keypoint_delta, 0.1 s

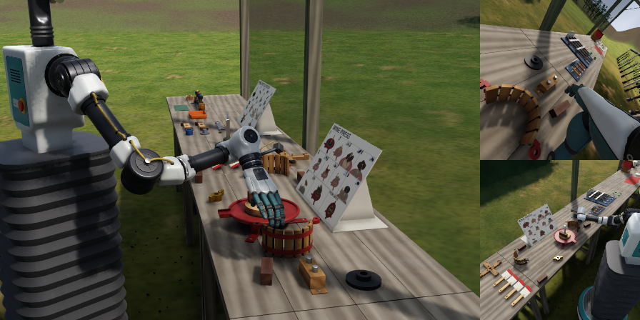R 68 554 1354, -1 100 -1, 44 0 -90, 96, tips 15 -32 111, 21 125 112, 4 125 113, -13 126 109, -29 121 88. Base. Camera 684, 0 28 96, 100 1 0

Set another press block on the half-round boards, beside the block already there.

R493518448541500512488499494t500500500i500500500m500500500r500500500l500500500 B500500500
